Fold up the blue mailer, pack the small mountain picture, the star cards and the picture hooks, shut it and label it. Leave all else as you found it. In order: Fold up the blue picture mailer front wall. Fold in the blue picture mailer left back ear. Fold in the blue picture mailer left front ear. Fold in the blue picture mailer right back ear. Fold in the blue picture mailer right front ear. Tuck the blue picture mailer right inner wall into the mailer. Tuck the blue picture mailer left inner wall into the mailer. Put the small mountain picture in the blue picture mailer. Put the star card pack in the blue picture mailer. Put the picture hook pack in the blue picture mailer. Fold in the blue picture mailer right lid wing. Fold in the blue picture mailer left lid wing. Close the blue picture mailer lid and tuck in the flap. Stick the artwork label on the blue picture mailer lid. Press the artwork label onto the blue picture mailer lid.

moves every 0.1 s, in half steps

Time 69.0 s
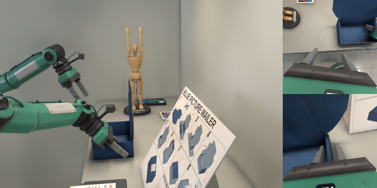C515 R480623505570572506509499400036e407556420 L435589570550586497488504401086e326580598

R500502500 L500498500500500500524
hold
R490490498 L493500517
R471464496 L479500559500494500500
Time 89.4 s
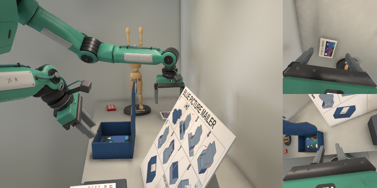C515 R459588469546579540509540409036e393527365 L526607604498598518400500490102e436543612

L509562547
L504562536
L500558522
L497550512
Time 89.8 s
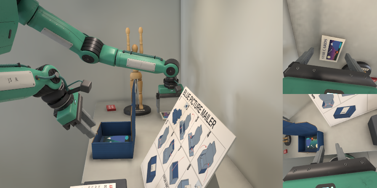C515 R459588469546579539509540409036e393527365 L528621612498598518400500490102e438543608

L498540505
L498530505
L497514504
hold
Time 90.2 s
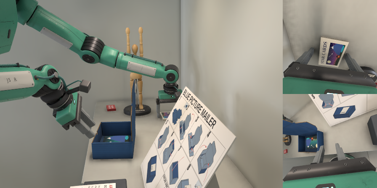C515 R458588469546579540509540409036e393527365 L528626613499598518400501491102e440543605

hold
hold
L495504503501500502470
L495498503
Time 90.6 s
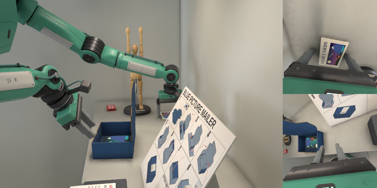C515 R459588469546579540509540409036e393528365 L528626613499598518400501491090e440543605

hold
L492496502
hold
hold
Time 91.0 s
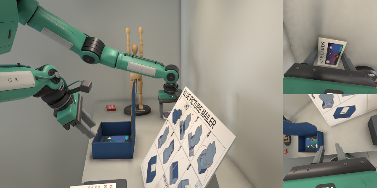C515 R459588469546579540509540409036e393527365 L528626613499598518400500491075e439543606

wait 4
L497496499
hold
hold
L496496500
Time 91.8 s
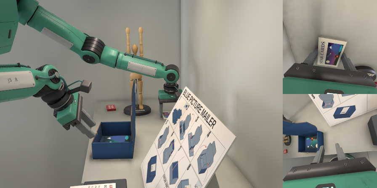C515 R459588469546579540509540409036e393527365 L528626613498598518400500491075e440543605

hold
L497492499499500498500
L500468491499500494500
L502444477501500488500
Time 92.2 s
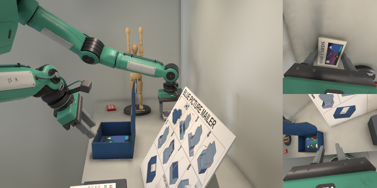C515 R459588469546579540509540409036e393527365 L528624612499598518400501490075e438544608

L500436449503500474500
L491442425503502463500
L454454431498502472500
L418464453495502489500
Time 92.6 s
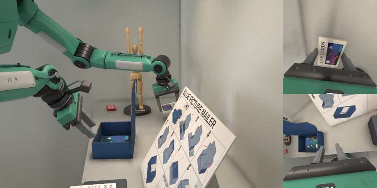C515 R459588469546579540509540409036e393527365 L525611599520596520403522492075e425551618

L396474472493502499500
L389480482492502506500
L385480486493504508500
L385480486493504508500
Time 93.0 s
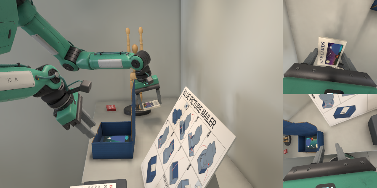C515 R459588469546579540509540409036e393527365 L502606594519597514402520493075e409555630

L385480486493502508500
L386480483491502509500
L388480478491504509500
L392482469494504510500
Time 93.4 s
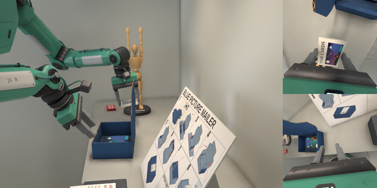C515 R459588469546579540509540409036e393527365 L478601590515599508401515494075e395555640

L404486448494504510500
L421490427494504510500
L450496404495504509500
L480502392497504508500e535546426
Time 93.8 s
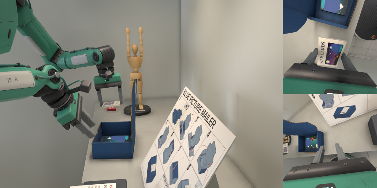C515 R459588469546579539509540409036e393527365 L462599575509600504400509496075e391559637

L504504387499504507500
L514506389500506504500
L518508389499504503500
L516508390497504504500
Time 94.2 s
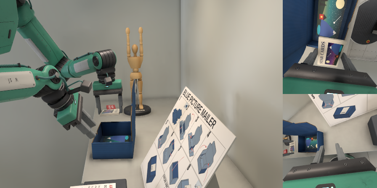C515 R459588469546579540508540409036e393527365 L464601554505600504400505499075e402567618

L516506390500504504500
L516506399499504503500
L512502437
hold
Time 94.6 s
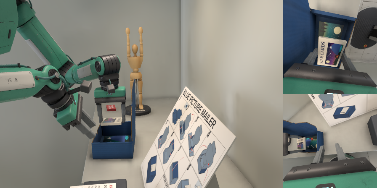C515 R459588469546579540508540409036e393527365 L468603531502600503400502502075e411569601

L496498502498500501500
hold
L499502503503500501500
L505514502512500501500
